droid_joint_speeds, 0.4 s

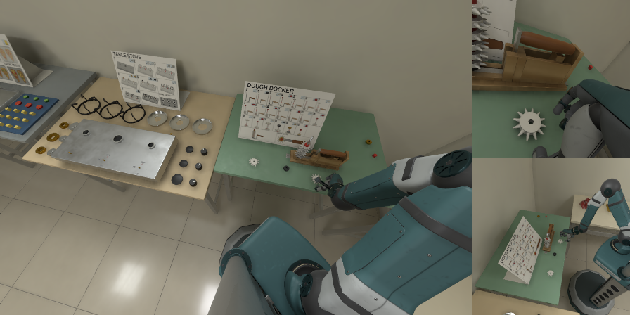R joints -16 34 141 -34 25, 459 143 30, 2 28 -96, 100 -7 0, 36, tips 15 12 112, 15 82 113, 6 43 74. Torso joints 691. Base. Head 50 62. Camera -18 222 763, 30 36 -88, 76 -65 0

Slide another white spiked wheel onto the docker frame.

[-0.07, 0.09, -0.11, 0.02, 0.01, 0.63, 0.000, 0.000, 0.000, 0.000, 0.000, 0.000, 0.000, 0.000, 0.000, 0.000, 0.000, 0.000, 0.000, 0.00, 0.00]
